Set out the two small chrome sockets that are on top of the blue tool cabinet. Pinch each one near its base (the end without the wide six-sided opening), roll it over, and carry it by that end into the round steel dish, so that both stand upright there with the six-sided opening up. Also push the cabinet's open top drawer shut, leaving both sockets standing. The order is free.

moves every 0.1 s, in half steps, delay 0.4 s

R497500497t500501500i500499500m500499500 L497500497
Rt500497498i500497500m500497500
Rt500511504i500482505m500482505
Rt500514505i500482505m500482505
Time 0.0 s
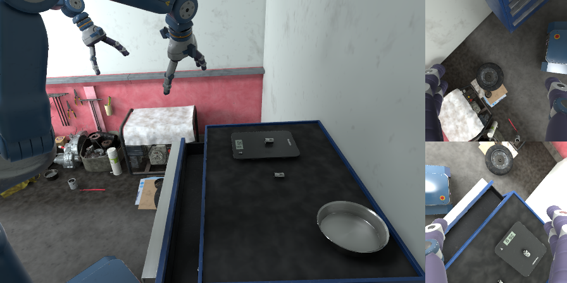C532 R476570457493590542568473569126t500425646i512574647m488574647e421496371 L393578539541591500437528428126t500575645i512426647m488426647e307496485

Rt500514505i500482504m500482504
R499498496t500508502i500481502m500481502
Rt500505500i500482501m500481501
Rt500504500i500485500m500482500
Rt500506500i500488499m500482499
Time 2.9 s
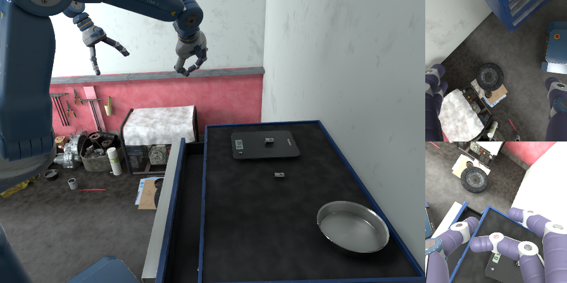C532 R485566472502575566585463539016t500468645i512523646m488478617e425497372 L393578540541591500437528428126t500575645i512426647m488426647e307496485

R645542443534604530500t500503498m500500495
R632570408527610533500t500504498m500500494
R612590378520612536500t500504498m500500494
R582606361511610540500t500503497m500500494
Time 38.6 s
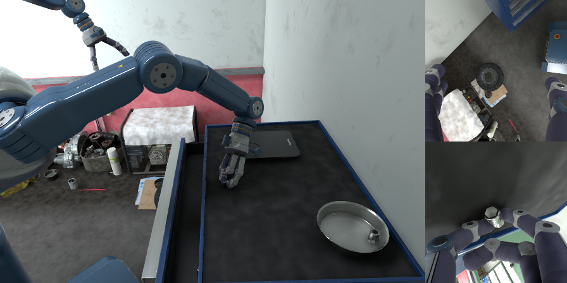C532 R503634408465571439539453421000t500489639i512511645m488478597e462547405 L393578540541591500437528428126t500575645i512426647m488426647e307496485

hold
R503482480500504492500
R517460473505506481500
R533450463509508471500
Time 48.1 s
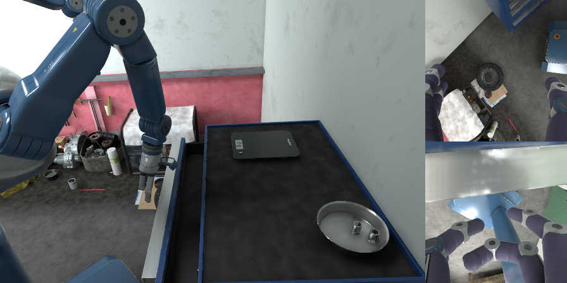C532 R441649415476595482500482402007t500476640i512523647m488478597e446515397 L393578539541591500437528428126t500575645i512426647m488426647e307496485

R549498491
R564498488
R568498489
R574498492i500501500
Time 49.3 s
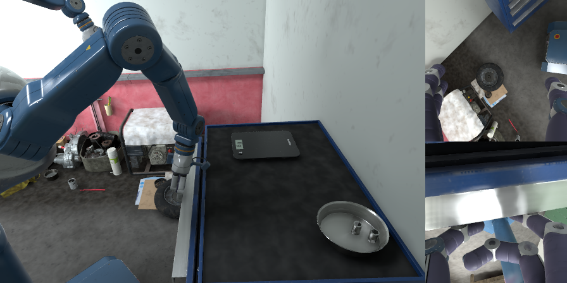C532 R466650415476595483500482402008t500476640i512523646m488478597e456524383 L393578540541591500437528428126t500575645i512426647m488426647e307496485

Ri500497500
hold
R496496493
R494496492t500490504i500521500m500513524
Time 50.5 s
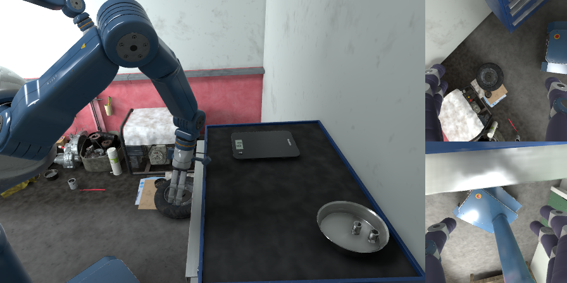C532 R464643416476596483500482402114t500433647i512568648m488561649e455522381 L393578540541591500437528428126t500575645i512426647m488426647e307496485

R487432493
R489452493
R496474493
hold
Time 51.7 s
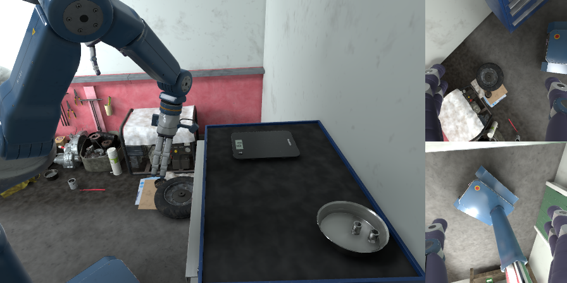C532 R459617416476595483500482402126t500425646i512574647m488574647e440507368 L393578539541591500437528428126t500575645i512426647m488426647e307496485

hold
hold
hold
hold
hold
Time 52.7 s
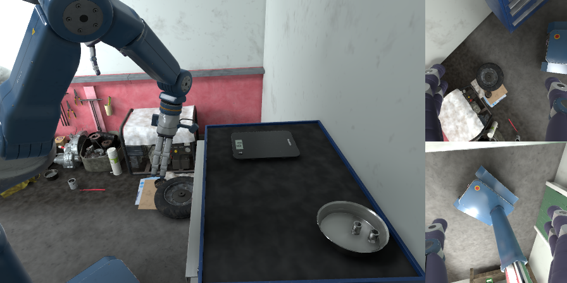C532 R459617416476595483500482402126t500425646i512574647m488574647e440507368 L393578539541591500437528428126t500575645i512426647m488426647e307496485

done
